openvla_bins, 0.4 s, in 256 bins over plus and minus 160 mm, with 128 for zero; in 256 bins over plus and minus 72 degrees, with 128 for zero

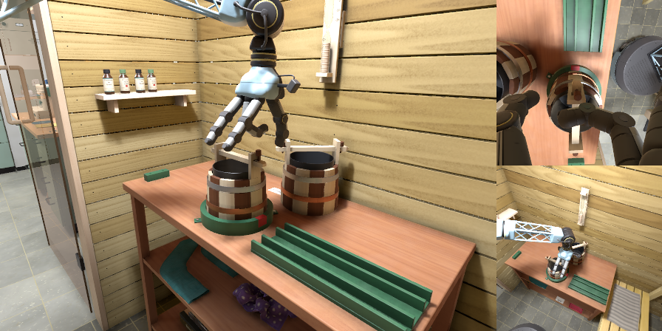R 27 -57 726, -4 96 27, -74 15 -66, 38, tips 0 -76 174, 30 122 159, 0 -15 133, -30 124 157. Camera 1191, 0 -95 -31

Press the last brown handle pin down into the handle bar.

135 136 139 139 132 117 52 128 127 129 128 128 128 128 123 122 128 128 128
